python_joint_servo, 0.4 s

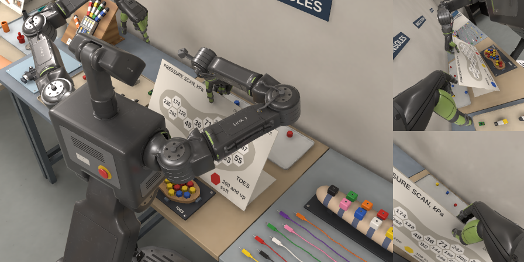R joints 104 32 -93 117 -105 86 -89, 431 -60 257, -17 5 -98, 98 -7 -18, 1, tips 15 36 124, 24 53 125, 6 51 126, -10 43 56, -22 42 51. L joints 106 61 -84 83 128 -92 -57, 454 291 365, -1 0 -100, -4 100 0, 62, tips 15 6 124, 15 -99 126, 6 -44 74, -10 -40 66, -22 -39 60. Torso joints 468. Base. Camera -588 -783 1373, 55 43 -71, 59 -81 -4
right.servo_j([1.807, 0.558, -1.620, 2.046, -1.828, 1.504, -1.554])
right.gripper.move(0.001)
right.move_thumb(0.015, 0.036, 0.124)
right.move_index(0.024, 0.053, 0.125)
right.move_middle(0.006, 0.051, 0.126)
right.move_ring(-0.010, 0.043, 0.056)
right.move_little(-0.022, 0.042, 0.051)
left.servo_j([1.849, 1.062, -1.460, 1.450, 2.241, -1.614, -0.989])
left.gripper.move(0.062)
left.move_thumb(0.015, 0.006, 0.124)
left.move_index(0.015, -0.099, 0.126)
left.move_middle(0.006, -0.044, 0.074)
left.move_ring(-0.010, -0.040, 0.066)
left.move_little(-0.022, -0.039, 0.060)
torso.move(0.468)
base.move(0.000, 0.000, 0.000)

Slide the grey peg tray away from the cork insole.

right.servo_j([1.807, 0.558, -1.621, 2.047, -1.829, 1.504, -1.553])
right.gripper.move(0.038)
right.move_thumb(0.015, 0.018, 0.124)
right.move_index(0.024, 0.071, 0.125)
right.move_middle(0.006, 0.074, 0.125)
right.move_ring(-0.010, 0.042, 0.060)
right.move_little(-0.022, 0.041, 0.054)
left.move_little(-0.021, -0.039, 0.060)
